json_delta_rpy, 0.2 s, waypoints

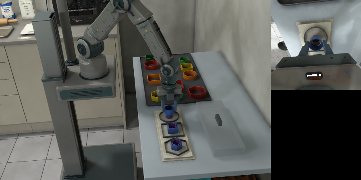R 427 -275 60, -1 0 -100, 100 0 -1, 46. Base. Camera 254 -1524 949, 1 85 -52, 100 -5 -6

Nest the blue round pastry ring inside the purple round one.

{"arm": {"position": {"x": 0.0, "y": 0.0, "z": -14.3}, "rotation": {"roll": 0.1, "pitch": -0.1, "yaw": -0.1}, "grip": 0.38}}
